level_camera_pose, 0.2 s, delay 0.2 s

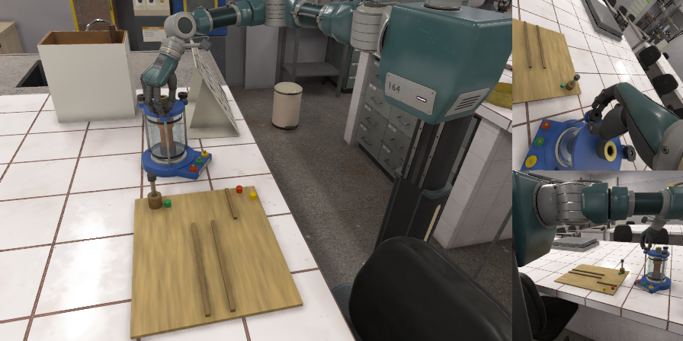R -236 422 939, 0 100 1, -51 1 -86, 28, tips 15 25 124, 24 67 125, 6 68 125, -10 41 66, -22 39 60. Base. Camera 644, 2 55 84, 100 -4 0
R441605485500600501449501414028t500500500i500500500m500500500r500500500l500500500 B500500500

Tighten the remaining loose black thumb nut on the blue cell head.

R441605485500600501449501414006t502526492i498486497m499487496r500500497l501500498
